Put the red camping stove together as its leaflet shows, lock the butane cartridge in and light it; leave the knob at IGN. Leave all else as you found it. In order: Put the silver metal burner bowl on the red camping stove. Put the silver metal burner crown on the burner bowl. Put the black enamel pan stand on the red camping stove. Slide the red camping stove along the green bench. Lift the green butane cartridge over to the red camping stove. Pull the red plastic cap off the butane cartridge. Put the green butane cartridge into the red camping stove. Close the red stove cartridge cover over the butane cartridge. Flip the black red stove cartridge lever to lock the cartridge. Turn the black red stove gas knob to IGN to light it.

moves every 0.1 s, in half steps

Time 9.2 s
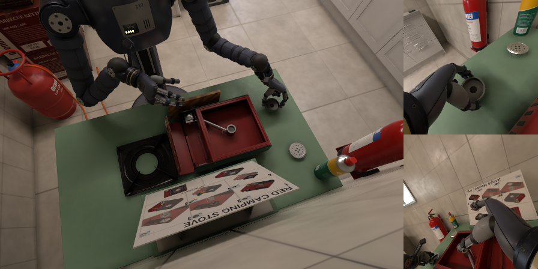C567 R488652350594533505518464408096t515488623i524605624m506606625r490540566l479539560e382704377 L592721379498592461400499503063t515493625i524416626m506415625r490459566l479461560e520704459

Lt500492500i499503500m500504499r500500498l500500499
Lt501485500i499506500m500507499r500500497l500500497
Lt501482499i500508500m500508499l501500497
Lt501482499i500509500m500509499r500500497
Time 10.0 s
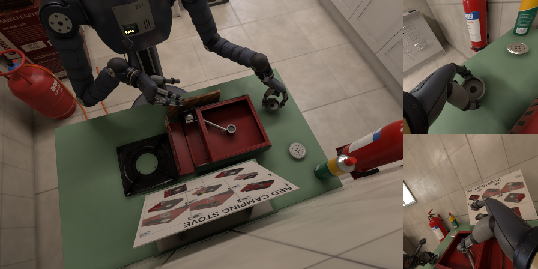C567 R488652350594533505518464408096t515488623i524605624m506606625r490540566l479539560e382704377 L592721379498592461400499503061t515492625i524416625m507416625r490460560l479461554e520704459

L500498500
L500492500r500499497l500499498
L498484498500502500500
L495466495500506500500
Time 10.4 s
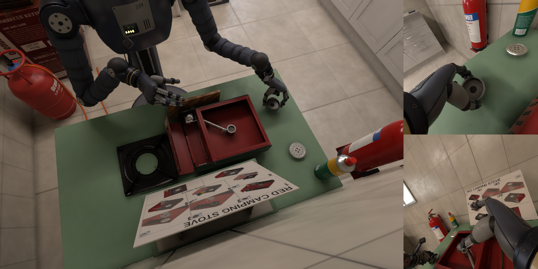C567 R488652350594533505518464408096t515488623i524605624m506606625r490540566l479539560e382704377 L591719379498592461400499504061t515492625i524416625m507416625r490459557l478459552e521704458

L487450491500510500500r500499499l500499499e526490501
L479432484500516498500
L466422473500522500500
L456422465500524500500t500482499r500499499
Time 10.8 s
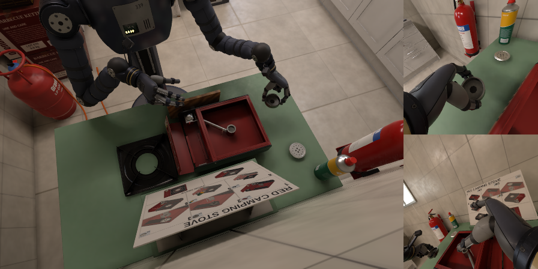C567 R488652350594533505518464409096t515488623i524605624m506606625r490540566l479539560e382704377 L586704374493592461401500517061t515492625i524416625m507416625r490458557l478459551e527702457

L445428457500526500500
L436438451500528500500
L431450448500528500500
L425466447502526500500
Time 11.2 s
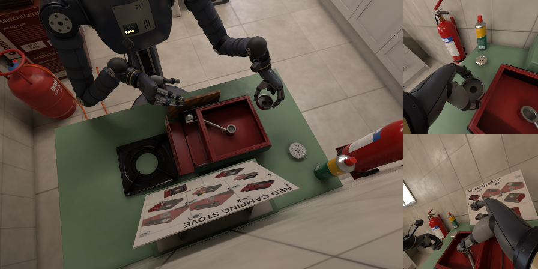C567 R488652350594533505518464408096t515488623i524605624m506606625r490540566l479539560e382704377 L571692364487592464407501536061t515492625i524416625m507416625r490458556l478459551e532700449

L419480446502526502500
L417496445500526502500
L416512447500528502500
L420528450500528502500
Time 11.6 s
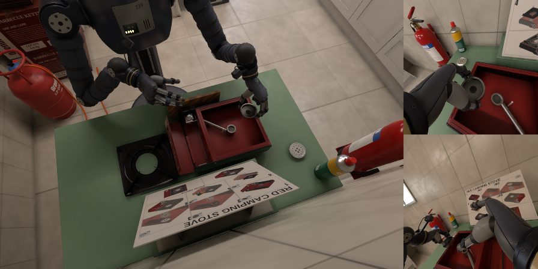C567 R488652350594533505518464408096t515488623i524605624m506606625r490540566l479539560e382704377 L553692352479592468416499554061t515492625i524416625m507416625r490458556l478459551e530700441

L427538455498526502500
L442542464498522502500
L456540473500516500500
L472530485500512500500
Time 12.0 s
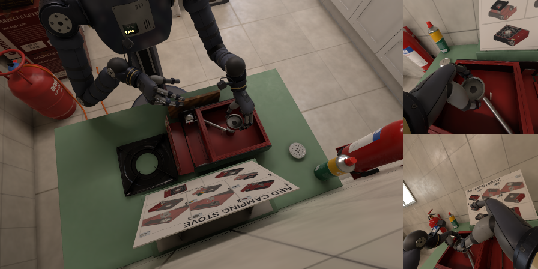C567 R488652350594533505518464408096t515488623i524605624m506606625r490540566l479539560e382704377 L541701345474592472425499566061t515492625i524416625m507416625r490458556l478459551e525702441

L487518491
L496508497500502502500
hold
hold
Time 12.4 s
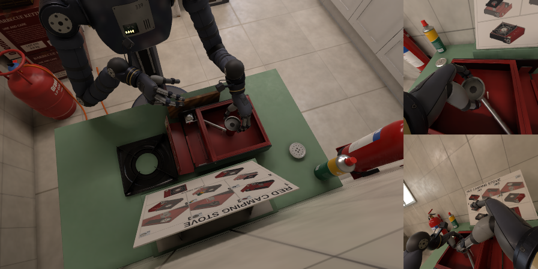C567 R488652350594533505518464408096t515488623i524605624m506606625r490540566l479539560e382704377 L540703344473592472426499568061t515492625i524416625m507416625r490458556l478459551e524703441

L500500502
L500502500498500500500e507498507
L500504500e504500509
L502506500498500498500
